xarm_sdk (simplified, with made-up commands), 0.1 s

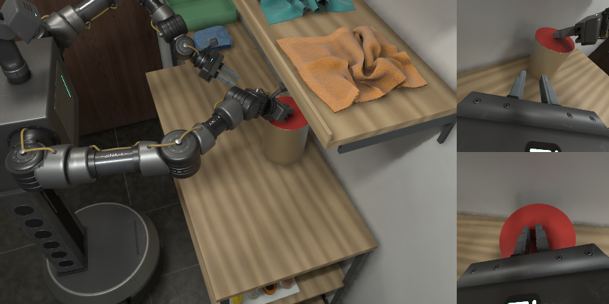R 834 -71 220, 72 33 -61, 42 -91 0, 13. L 688 104 228, 75 -46 -47, -52 -85 0, 29. Camera 431 -979 1207, 13 61 -78, 97 -22 -1
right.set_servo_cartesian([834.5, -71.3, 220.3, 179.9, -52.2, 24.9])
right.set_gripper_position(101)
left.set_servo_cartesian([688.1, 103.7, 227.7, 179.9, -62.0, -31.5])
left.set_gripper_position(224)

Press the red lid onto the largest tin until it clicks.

right.set_servo_cartesian([833.8, -71.1, 221.9, 179.8, -52.7, 24.9])
right.set_gripper_position(0)
left.set_servo_cartesian([686.9, 103.9, 228.3, 179.9, -62.0, -31.6])
